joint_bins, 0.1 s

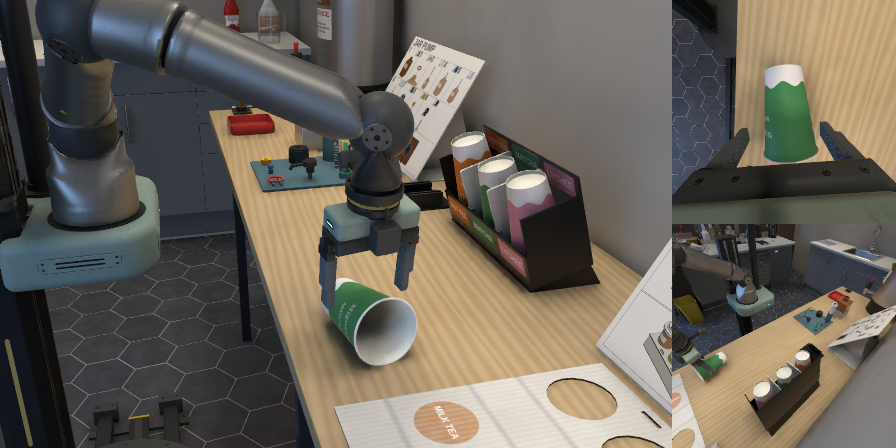R joints 86 55 59 85 138 -72 -123, 404 -434 89, -2 13 -99, 98 19 0, 96. Torso joints 521. Camera 180 -1163 502, 23 89 -39, 97 -25 0

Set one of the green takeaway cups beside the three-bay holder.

131 112 128 151 118 148 145 223 128
